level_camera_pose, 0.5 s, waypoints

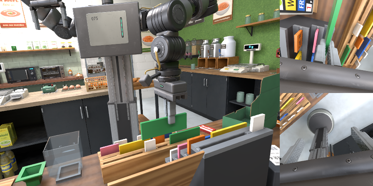R -367 -152 722, 0 100 0, -100 0 2, 110. L 78 197 455, -1 100 0, -36 -1 93, 7. Base. Camera 447, -2 23 97, 100 8 0
R408462431500600500400500502110 L519549364499600500464499593007 B500500500

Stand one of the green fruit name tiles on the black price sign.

L545541350500600500464500593000
